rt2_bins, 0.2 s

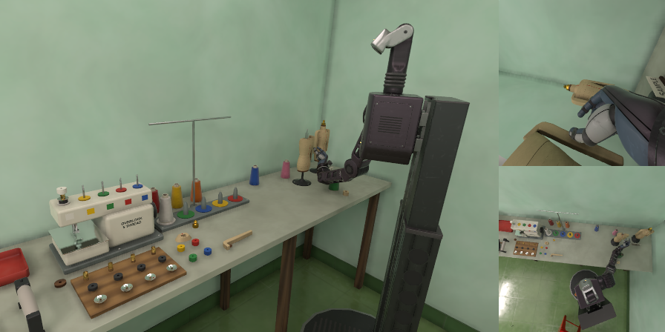R 365 -590 197, 71 -30 64, -38 -93 -1, 11, tips 13 22 104, 13 56 105, 6 35 61, -8 34 53, -18 33 48. Base. Camera 107 1169 625, 34 -89 -30, -93 -37 5

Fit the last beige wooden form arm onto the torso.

0 128 130 127 128 128 130 199 128 122 128 128 134 128 128 128 128 128 128 129 128 128 129 128 128 128
